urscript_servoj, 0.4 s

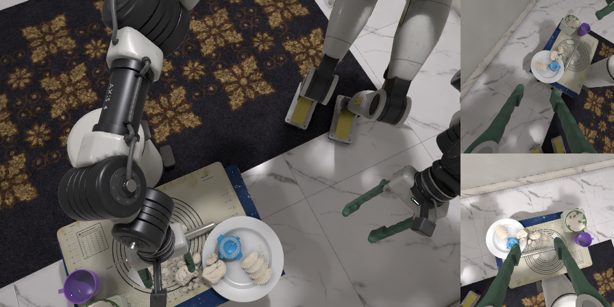R joints 102 27 -53 54 -71 -31 57, 805 -309 626, 31 11 -94, 63 -77 12, 75. L joints 42 -8 -23 116 5 -93 -8, 570 48 640, 40 -29 -87, -44 -89 9, 60. Torso joints 229. Camera 730 -209 1330, -29 -9 -95, -34 94 1
servoj([1.7718, 0.4781, -0.9274, 0.9476, -1.2322, -0.5406, 1.0030]) # right
rq_move(100) # right
servoj([0.7373, -0.1399, -0.4051, 2.0286, 0.0954, -1.6249, -0.1383]) # left
rq_move(131) # left
set_torso([0.229])

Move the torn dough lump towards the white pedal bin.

servoj([1.7807, 0.5028, -0.8850, 1.0292, -1.2761, -0.5731, 1.0469]) # right
servoj([0.7604, -0.1231, -0.4254, 2.0711, 0.0870, -1.6446, -0.1095]) # left
set_torso([0.187])
